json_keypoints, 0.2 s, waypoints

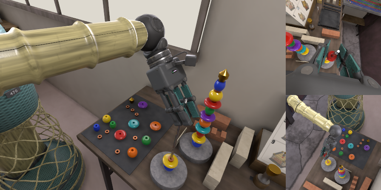R 912 -15 314, 59 -30 -75, -44 -90 1, 30. Camera 895 -329 605, -24 75 -61, 94 33 3
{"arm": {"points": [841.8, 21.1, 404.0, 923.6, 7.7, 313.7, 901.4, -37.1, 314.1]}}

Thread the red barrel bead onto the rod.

{"arm": {"points": [841.2, 20.5, 350.7, 921.8, 4.8, 260.3, 902.1, -35.0, 260.6]}}
